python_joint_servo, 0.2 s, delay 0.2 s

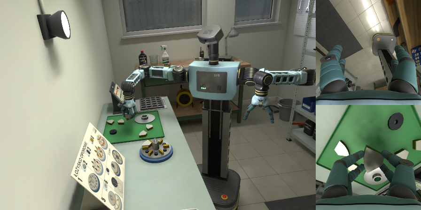R joints 73 97 -75 108 -93 89 -62, 367 -499 131, -2 -8 -100, -28 -96 9, 35, tips 18 -15 131, 19 36 132, -19 35 132, -19 -15 130. L joints 139 86 -124 135 -77 98 -41, 330 299 208, 0 0 -100, 0 -100 0, 112, tips 19 66 131, 19 -66 131, -19 -66 131, -19 66 131. Torso joints 727. Base. Camera 1500 288 783, -82 -41 -40, -41 91 -8
right.servo_j([1.266, 1.690, -1.306, 1.884, -1.627, 1.561, -1.087])
right.gripper.move(0.035)
right.move_thumb(0.018, -0.015, 0.131)
right.move_index(0.019, 0.036, 0.132)
right.move_middle(-0.019, 0.035, 0.132)
right.move_ring(-0.019, -0.015, 0.130)
left.servo_j([2.427, 1.496, -2.164, 2.351, -1.345, 1.717, -0.719])
left.gripper.move(0.112)
left.move_thumb(0.019, 0.066, 0.131)
left.move_index(0.019, -0.066, 0.131)
left.move_middle(-0.019, -0.066, 0.131)
left.move_ring(-0.019, 0.066, 0.131)
torso.move(0.727)
base.move(0.000, 0.000, 0.000)

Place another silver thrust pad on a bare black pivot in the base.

right.servo_j([1.315, 1.369, -1.281, 1.849, -1.678, 1.678, -0.880])
right.gripper.move(0.020)
right.move_thumb(0.018, -0.005, 0.127)
right.move_index(0.019, 0.023, 0.130)
right.move_middle(-0.019, 0.023, 0.130)
right.move_ring(-0.019, -0.004, 0.125)
left.servo_j([2.428, 1.501, -2.164, 2.354, -1.347, 1.718, -0.719])
